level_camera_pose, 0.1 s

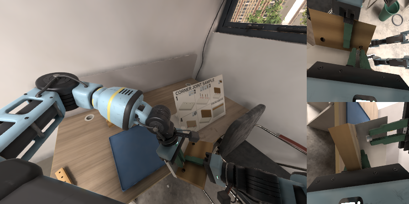R 150 468 163, -72 51 47, -42 -86 28, 18. L 104 427 146, 42 87 -27, -55 0 -83, 13. Base. Camera 580, 0 66 76, 100 0 0
R537617291428551547458414528018 L526607287542587473445500417013 B500500500

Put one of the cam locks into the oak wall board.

R538617291428551547458414528000 L526608285542586472445500417000
